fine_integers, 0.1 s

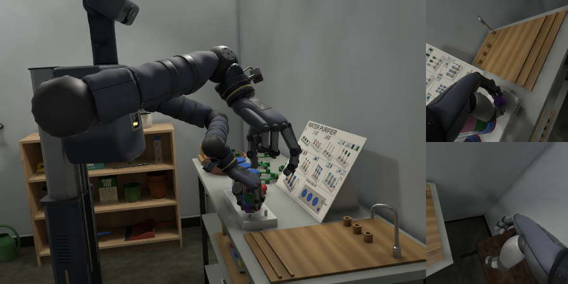R 484 -397 311, 0 0 -100, 79 -61 0, 62, tips 15 8 124, 24 85 125, 7 85 125, -10 40 66, -21 39 60. L 454 1 69, 4 13 -99, -95 31 0, 18, tips 15 -28 124, 24 -61 125, 6 -62 125, -10 -43 56, -22 -42 51. Base. Camera 409 -1096 502, -5 98 -20, 100 4 -5
48393,-39667,31133,-28206,-13825,-10,6176,1453,841,12378,2373,8538,12520,655,8495,12542,-1013,4018,6594,-2148,3945,5970,45445,139,6872,-17741,24497,1262,1795,1508,-2839,12413,2369,-6060,12546,649,-6209,12526,-1007,-4285,5608,-2198,-4201,5122,0,0,0

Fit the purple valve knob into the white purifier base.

48396,-39655,31134,-28208,-13826,-8,6179,1412,831,12376,2369,8570,12517,657,8491,12546,-1016,4019,6595,-2102,3950,5942,45529,121,6750,-17915,24702,625,318,1574,-3945,12117,2276,-5479,12365,621,-5683,12318,-1021,-4239,5652,-2163,-4201,5122,1,0,0
